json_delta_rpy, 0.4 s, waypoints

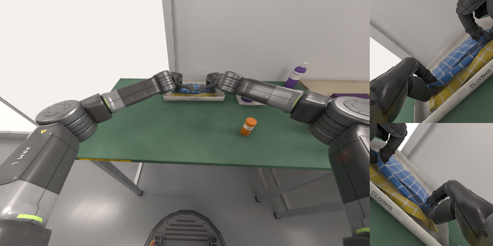R 738 -112 883, 41 1 -91, 89 23 40, 0, tips 16 32 124, 24 49 125, 6 47 125, -10 43 56, -22 42 51. L 737 57 884, 41 0 -91, -89 21 -40, 0, tips 16 -32 124, 24 -45 124, 5 -45 125, -10 -43 56, -22 -42 51. Base. Camera 155 2 1270, 65 2 -76, 3 -100 0

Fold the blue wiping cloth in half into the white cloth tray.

{"right": {"position": {"x": -1.2, "y": -1.6, "z": -0.3}, "thumb": {"thumb_x": 0.0, "thumb_y": 10.5, "thumb_z": -3.0}, "index": {"index_x": -1.5, "index_y": -2.4, "index_z": -1.0}, "middle": {"middle_x": -0.5, "middle_y": -2.5, "middle_z": -2.5}, "ring": {"ring_x": -0.1, "ring_y": -0.4, "ring_z": 0.9}, "little": {"little_x": 0.7, "little_y": -0.5, "little_z": 1.5}}, "left": {"position": {"x": -1.3, "y": 2.9, "z": 0.3}, "rotation": {"roll": 0.0, "pitch": -0.1, "yaw": 0.0}, "thumb": {"thumb_x": 0.5, "thumb_y": -10.4, "thumb_z": -3.0}, "index": {"index_x": -1.5, "index_y": 0.4, "index_z": -1.0}, "middle": {"middle_x": 0.5, "middle_y": 0.0, "middle_z": -2.0}, "ring": {"ring_x": -0.1, "ring_y": -0.1, "ring_z": 1.3}, "little": {"little_x": 0.6, "little_y": 0.8, "little_z": 0.3}}}
